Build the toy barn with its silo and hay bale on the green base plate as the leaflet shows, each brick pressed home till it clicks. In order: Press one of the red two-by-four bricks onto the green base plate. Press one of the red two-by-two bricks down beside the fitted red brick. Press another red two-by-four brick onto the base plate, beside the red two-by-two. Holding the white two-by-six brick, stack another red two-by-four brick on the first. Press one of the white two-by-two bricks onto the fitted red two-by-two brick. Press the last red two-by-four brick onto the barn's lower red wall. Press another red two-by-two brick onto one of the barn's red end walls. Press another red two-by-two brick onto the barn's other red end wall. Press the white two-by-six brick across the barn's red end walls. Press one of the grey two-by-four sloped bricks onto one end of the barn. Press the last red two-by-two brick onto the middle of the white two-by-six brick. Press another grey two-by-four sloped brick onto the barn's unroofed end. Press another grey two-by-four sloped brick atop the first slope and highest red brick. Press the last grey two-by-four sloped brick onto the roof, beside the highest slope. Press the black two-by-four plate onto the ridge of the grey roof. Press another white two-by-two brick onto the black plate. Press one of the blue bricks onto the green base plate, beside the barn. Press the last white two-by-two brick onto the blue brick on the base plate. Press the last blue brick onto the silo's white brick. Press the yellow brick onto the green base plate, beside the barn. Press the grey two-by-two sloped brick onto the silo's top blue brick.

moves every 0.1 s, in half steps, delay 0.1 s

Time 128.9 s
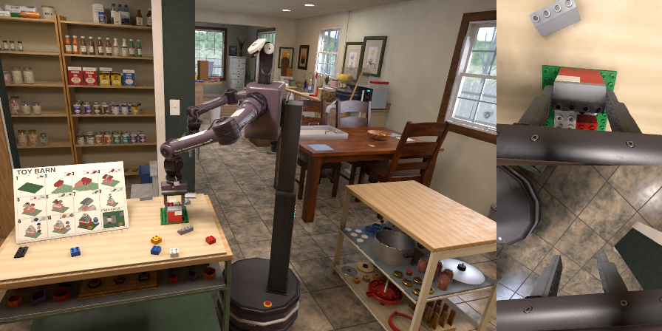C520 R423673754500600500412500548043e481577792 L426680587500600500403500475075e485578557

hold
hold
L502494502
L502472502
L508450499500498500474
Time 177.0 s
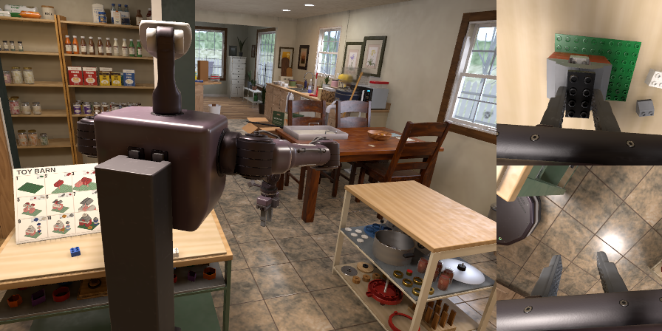C520 R528673552500600500552500586043e564577492 L423669596500600500474500597031e378575542

hold
hold
L500498498
hold
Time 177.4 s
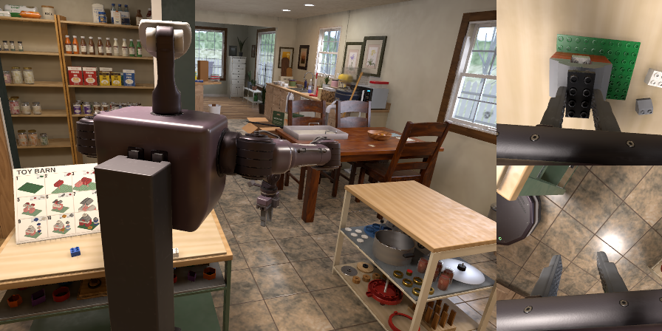C520 R528672551500600500552500586043e563577492 L423669596500600500474500597031e378574542

L499500496
L499504496
L497508496
L499506496
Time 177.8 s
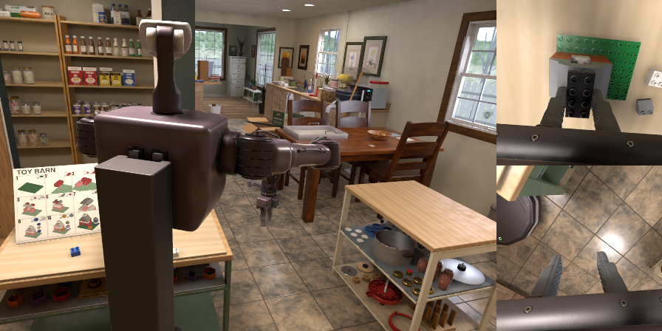C520 R528673551500600500552500586043e563577492 L423669596500600500474500597031e378575542

L499504496
L500504498
L500504498
L499504496
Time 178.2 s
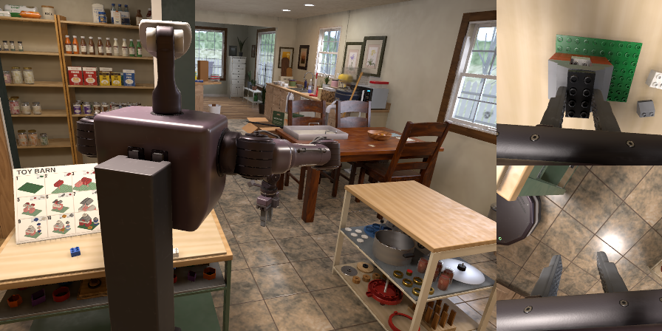C520 R528673551500600500552500586043e563577492 L423671596500600500474500597031e378576542

L499506496
L499512496
L499518496
L497526496
